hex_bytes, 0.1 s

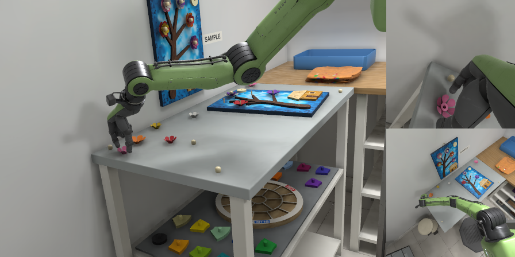R -232 356 962, 0 100 -2, -66 2 75, 30, tips 15 16 124, 15 78 125, 6 43 74, -10 40 66. Base. Camera 379, -3 32 95, 100 10 0

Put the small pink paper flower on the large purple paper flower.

8027FA8158007FD7EFB16800800800800800800800800800800800800800800800
